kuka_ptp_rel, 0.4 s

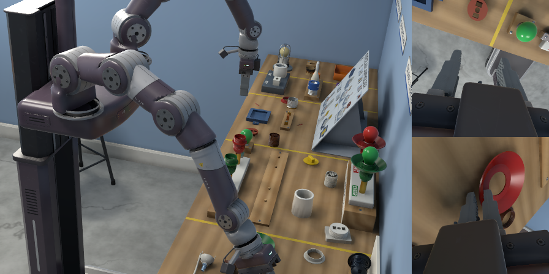R joints 17 78 22 50 -2 -6 -89, 641 -367 822, 57 -17 -80, 77 -23 60, 12. L joints 38 34 27 87 0 32 -30, 390 446 989, 0 0 -100, 14 -99 0, 54. Torso joints 822. Base. Camera 690 -1415 1792, -20 86 -47, 97 25 5

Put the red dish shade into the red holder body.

R: PTP_REL {A1 -0.09, A2 0.11, A3 -0.10, A4 -0.21, A5 0.83, A6 0.26, A7 -0.78}
R: GRIP(0.0)
